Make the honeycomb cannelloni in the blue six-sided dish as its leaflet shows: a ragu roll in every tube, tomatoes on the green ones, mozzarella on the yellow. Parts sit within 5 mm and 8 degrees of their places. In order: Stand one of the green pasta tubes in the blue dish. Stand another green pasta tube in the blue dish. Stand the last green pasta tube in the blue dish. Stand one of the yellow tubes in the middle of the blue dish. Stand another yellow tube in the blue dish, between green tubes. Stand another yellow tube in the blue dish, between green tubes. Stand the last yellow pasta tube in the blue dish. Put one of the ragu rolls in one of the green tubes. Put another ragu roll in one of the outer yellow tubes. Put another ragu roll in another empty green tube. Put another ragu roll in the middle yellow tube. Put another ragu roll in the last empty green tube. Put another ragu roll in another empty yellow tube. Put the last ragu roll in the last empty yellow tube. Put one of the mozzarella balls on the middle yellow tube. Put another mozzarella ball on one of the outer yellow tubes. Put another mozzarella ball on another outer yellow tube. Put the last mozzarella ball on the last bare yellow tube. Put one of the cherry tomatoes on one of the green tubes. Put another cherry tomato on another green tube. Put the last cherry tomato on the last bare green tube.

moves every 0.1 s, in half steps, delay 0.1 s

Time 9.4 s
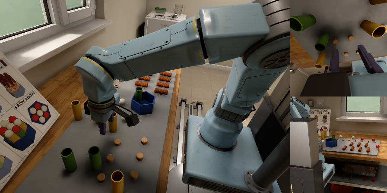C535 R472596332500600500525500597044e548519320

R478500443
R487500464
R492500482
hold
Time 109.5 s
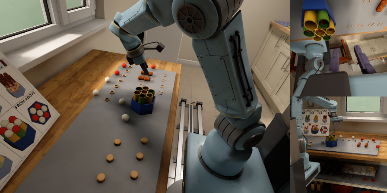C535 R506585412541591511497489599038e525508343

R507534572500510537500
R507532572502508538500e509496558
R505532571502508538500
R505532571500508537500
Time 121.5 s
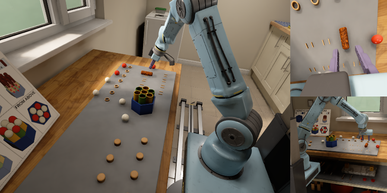C535 R513608469463592510524499597039e537515396

R498516499500504511500
hold
hold
hold
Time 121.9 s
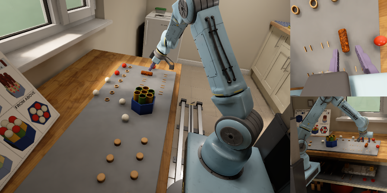C535 R512610469459591511526500597039e538515397

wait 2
R499518502500496500500
R499534502500494500500
R500538504
R501532503
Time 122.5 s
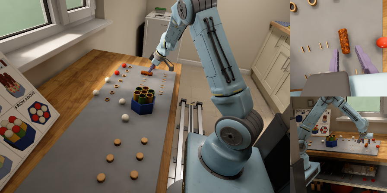C535 R512615469459591510523500597039e537518401

R499528502
R501520503e491512507
R501510503
R500506504
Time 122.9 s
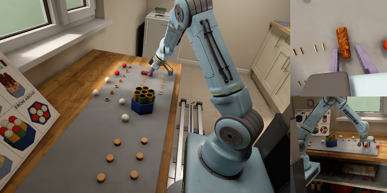C535 R512620469459591510523500597039e536520403

hold
hold
R500500500500500500483
hold
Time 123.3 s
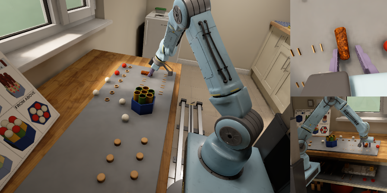C535 R512620470459591510523500597039e536521403

hold
hold
R500498500501500498500
R500494500497500490500
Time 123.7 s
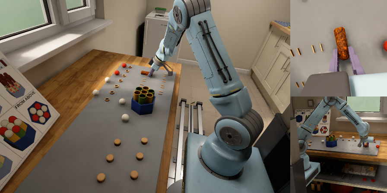C535 R512620470459591510523500597022e536521403

R500490500495500481500
R498488499492500471500
R498484499493500465500
R497484501492500462500
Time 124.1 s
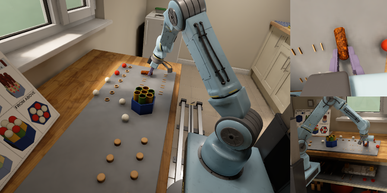C535 R512618470475597506523500597022e528523399

R496484500492500462500
R495486502492500462500
R493488501490498461500
R493488501490500461500
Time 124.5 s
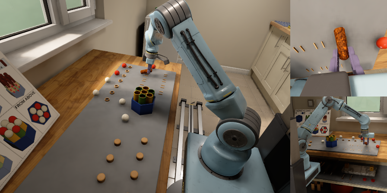C535 R512615470503600500523499597022e517530397

R491488501492500462500e454550501
R490488503492500462500
R488490504490500461500
R488492504490500461500
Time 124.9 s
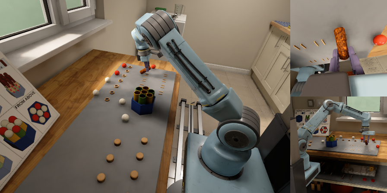C535 R510612471532594493523499597022e508542398

R488492502492500462500
R488492502492500462500
R486492503489500463500
R486488503488500465500
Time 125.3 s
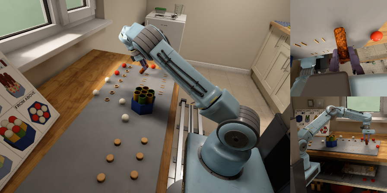C535 R507610471558580487523499597022e504555403

R489480495491498468500
R492468462496492479500
R492462425499486487500
R494460404500484489500e464438388
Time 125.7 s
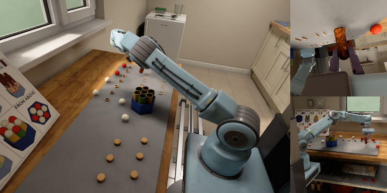C535 R504604466573567487519499598022e499554396

R493468400500482489500
R493468396499482487500
R493468396499482487500
R492470397500480489500
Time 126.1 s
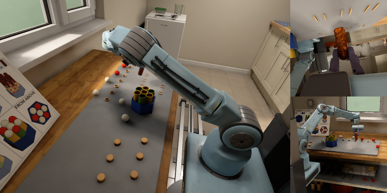C535 R503596441581558498504498600022e495542371

R493468396500480489500e504458389
R493468396499482487500
R491470397499482487500
R493470396498482488500
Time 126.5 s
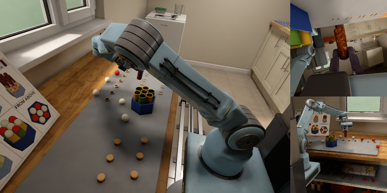C535 R501590421585552509491497600022e497534348

R492470397500482489500
R491472406500484489500e528478416
R493478413500486489500
R495498439499490493500
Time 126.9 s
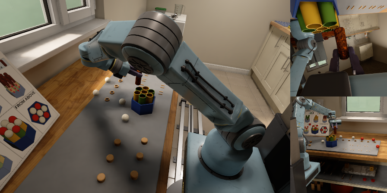C535 R499583399587545521477498597022e504528330

R499516471497494497500
R499514491499498497500
R500506496
hold
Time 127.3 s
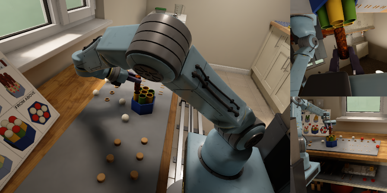C535 R499585393587542524473500596022e504528327

hold
hold
R502506501
R504512502
R502518501
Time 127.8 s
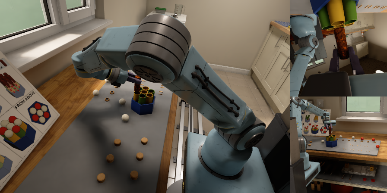C535 R499586393587542524473500596022e504529327

R501522498
R500530500
R502534501
R500526500
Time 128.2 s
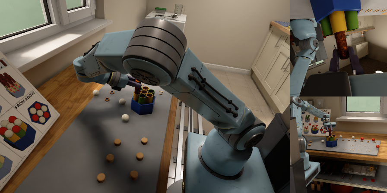C535 R499592393587542524473500596022e501531327

R500516500
R500516500
R500520500
R500516500
